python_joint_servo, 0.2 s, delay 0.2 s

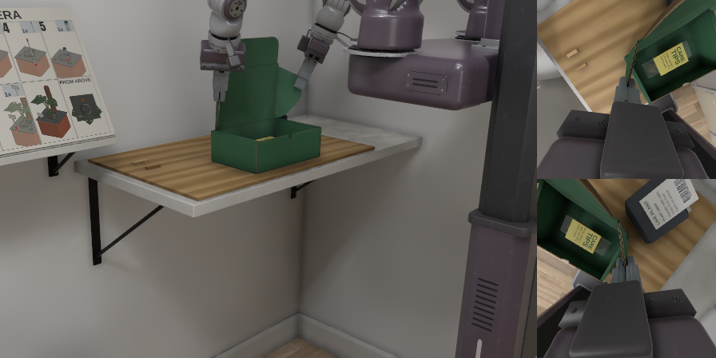R joints 1 26 39 87 53 16 -94, 517 -144 181, 31 22 -92, 67 -74 5, 6. L joints 0 49 -8 118 85 12 -122, 515 141 184, 33 -21 -92, -63 -78 -4, 3. Torso joints 857. Base. Camera -562 1142 434, 65 -70 -29, -73 -68 3
right.servo_j([0.014, 0.447, 0.688, 1.511, 0.932, 0.288, -1.634])
right.gripper.move(0.006)
left.servo_j([-0.001, 0.861, -0.143, 2.059, 1.481, 0.214, -2.126])
left.gripper.move(0.003)
torso.move(0.857)
base.move(0.000, 0.000, 0.000)

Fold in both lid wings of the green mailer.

right.servo_j([-0.183, 0.429, 0.633, 1.680, 1.243, -0.015, -1.208])
right.gripper.move(0.004)
left.servo_j([-0.218, 0.250, 0.960, 1.434, 2.557, -0.112, -2.411])
